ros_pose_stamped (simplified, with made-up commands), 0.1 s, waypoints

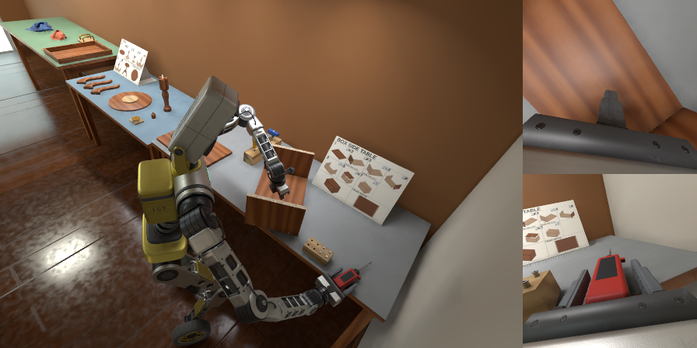R 605 -372 767, 97 25 1, 25 -97 -1, 70. L 478 74 816, 28 4 -96, 16 -99 0, 0. Base. Camera 17 -752 1780, 28 69 -66, 95 -30 9
right_pose: {position: {x: 0.6054, y: -0.3716, z: 0.7669}, orientation: {x: -0.699, y: -0.086, z: -0.704, w: 0.090}}
right_gripper: {position: 0.0698}
left_pose: {position: {x: 0.4776, y: 0.0736, z: 0.8161}, orientation: {x: -0.986, y: -0.078, z: -0.144, w: 0.011}}
left_gripper: {position: 0.0000}
base: {forward: 0.0000, left: 0.0000, turn_left: 0.000}

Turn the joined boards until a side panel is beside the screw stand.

right_pose: {position: {x: 0.5929, y: -0.3782, z: 0.7869}, orientation: {x: -0.695, y: -0.088, z: -0.707, w: 0.093}}
left_pose: {position: {x: 0.5051, y: 0.1278, z: 0.8661}, orientation: {x: -0.994, y: -0.011, z: -0.112, w: 0.009}}
left_gripper: {position: 0.0241}
base: {forward: 0.0000, left: -0.0001, turn_left: 0.000}
